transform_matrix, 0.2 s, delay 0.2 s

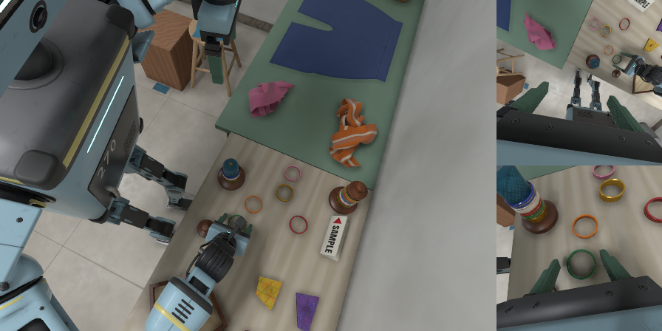R 402 -88 831, 13 62 -78, 98 -22 -1, 75. L 330 156 1258, 0 0 -100, 0 -100 0, 110. Base. Camera 434 -230 1641, -4 39 -92, 98 18 4
right matrix: 0.176 0.976 0.132 0.402 0.756 -0.220 0.616 -0.088 0.630 -0.008 -0.777 0.831; gripper: 0.075
left matrix: 1.000 0.001 0.001 0.330 0.001 -1.000 0.000 0.156 0.001 0.000 -1.000 1.258; gripper: 0.110
base: 0.000 0.000 0.000

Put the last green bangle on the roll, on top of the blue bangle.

right matrix: 0.174 0.975 0.135 0.403 0.757 -0.221 0.615 -0.088 0.630 -0.005 -0.777 0.818
left matrix: 1.000 0.001 0.001 0.330 0.001 -1.000 0.000 0.157 0.001 0.000 -1.000 1.258
